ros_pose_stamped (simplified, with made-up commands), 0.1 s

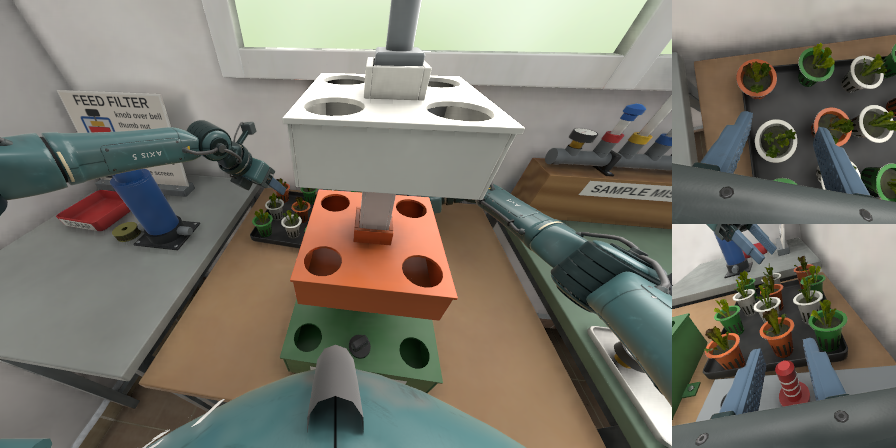R 626 -146 87, 13 95 -28, 99 -14 0, 38. L 652 174 114, 50 -32 -81, -53 -85 0, 61. Base. Head 0 42. Camera 113 0 466, 74 0 -67, 0 -100 0
right_pose: {position: {x: 0.6258, y: -0.1462, z: 0.0870}, orientation: {x: -0.604, y: -0.523, z: -0.453, w: 0.396}}
right_gripper: {position: 0.0381}
left_pose: {position: {x: 0.6524, y: 0.1738, z: 0.1140}, orientation: {x: 0.914, y: -0.262, z: 0.297, w: 0.088}}
left_gripper: {position: 0.0606}
base: {forward: 0.0000, left: 0.0000, turn_left: 0.000}
head: {pan: -0.002, tilt: 0.738}

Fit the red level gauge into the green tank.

right_pose: {position: {x: 0.6258, y: -0.1462, z: 0.0700}, orientation: {x: -0.604, y: -0.523, z: -0.453, w: 0.395}}
left_pose: {position: {x: 0.6524, y: 0.1738, z: 0.1141}, orientation: {x: 0.914, y: -0.262, z: 0.297, w: 0.088}}
base: {forward: -0.0001, left: -0.0002, turn_left: 0.000}
head: {pan: -0.002, tilt: 0.737}
